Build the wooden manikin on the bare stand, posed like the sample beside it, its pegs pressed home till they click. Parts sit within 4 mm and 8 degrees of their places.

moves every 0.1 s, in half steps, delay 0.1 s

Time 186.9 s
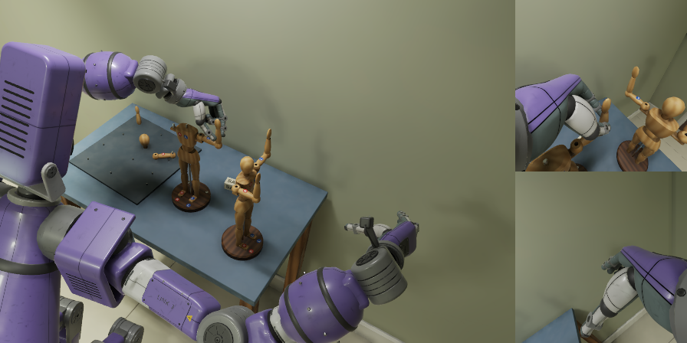C546 R573683397477557579596500527096t515488623i521606624m504606625r487607622e501700342 L487696474537581454422500438004t515467624i516441625m507456569r490460561e376675486

L503500501500522500500
L502500499500514500500m500500497r500499498
hold
Lt501487496m500500497r500499499
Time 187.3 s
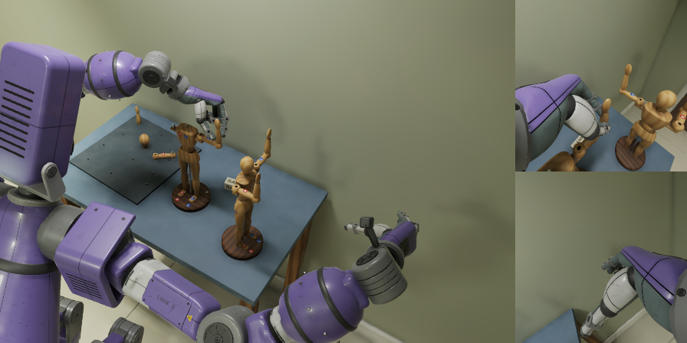C546 R573683397477557579596500527096t515488623i521606624m504606625r487607622e501700342 L487696474530581450414500448004t515467624i516441625m507456565r490459557e379680486

L500500500
Lt501490497i501508497m500499499r500499499
L500502500t500497499i500503499m500500501r499500500
L500506500t500501500i500499500r500501500
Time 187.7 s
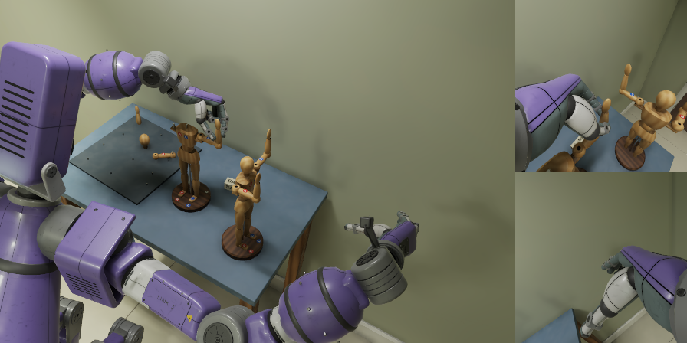C546 R573683397477557579596500527096t515488623i521606624m504606625r487607622e501700342 L487696474530581450414500448005t515467624i516441625m507455563r490458557e379680486

L500508500t500502500i500499500r500501501
L500508500t500502500i500499500
Lt500502500i500498500
Lt500505500i500494500m500500502r500500501
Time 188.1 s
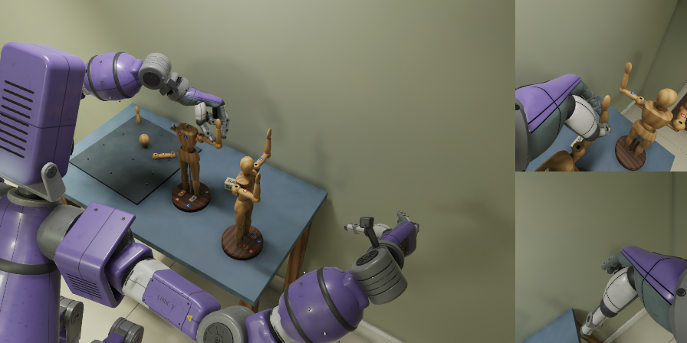C546 R573683397477557579596500527096t515488623i521606624m504606625r487607622e501700342 L487697474530581450414500448008t515470624i516439625m507456564r490459557e379680486

Li499494500m500502504r500500505
Li499495500m500501507r500501506
Lm499500506r500501506
Li500498500m500500503r500500504
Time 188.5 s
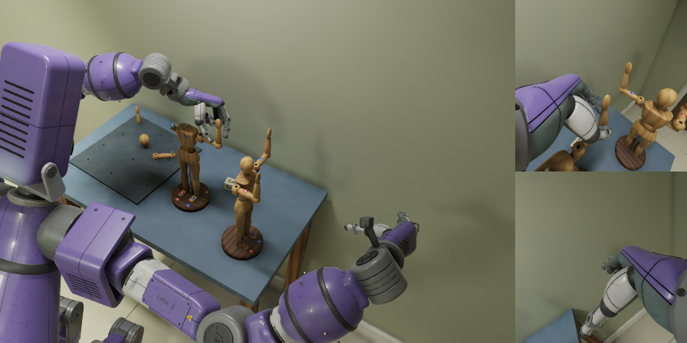C546 R573683397477557579596500527096t515488623i521606624m504606625r487607622e501700342 L487697474530581450414500448014t515474624i515433625m507457570r490460563e379680486

L500498500t500504500i500496500m500500502
L497482499t500509500i500491500m500500502
L494460496497500499500
L489436493m500499502
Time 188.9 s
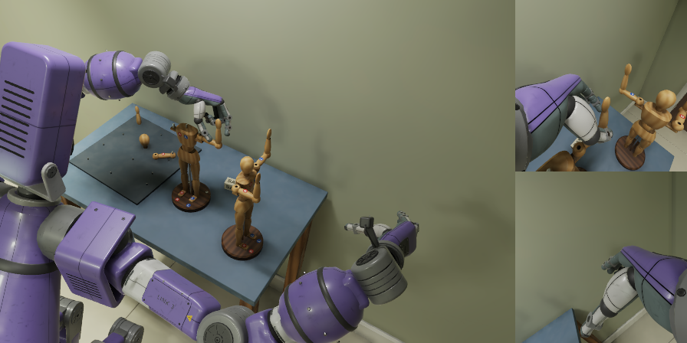C546 R573683397477557579596500527096t515488623i521606624m504606625r487607622e501700342 L487695474531581449415500448023t515480624i515426625m506457573r490460566e379680486

L487424492497500497500
L487432492495500497500
L485446492495500497500e491474492
L482476489495500497500
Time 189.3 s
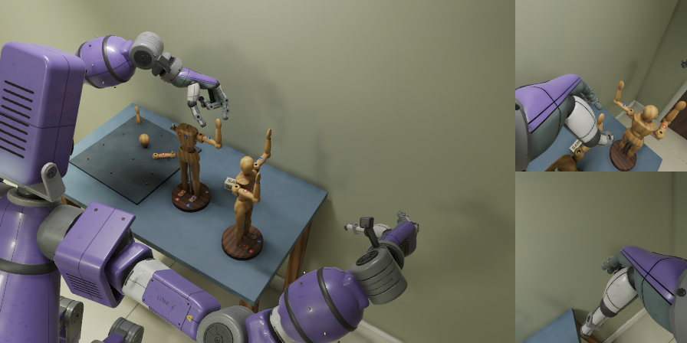C546 R573683397477557579596500527096t515488623i521606624m504606625r487607622e501700342 L484681472532579447415500448029t515483624i515423625m507456575r490460566e378674484

L479496488495500497500
L485504494
L495502497497500499500
L500504500
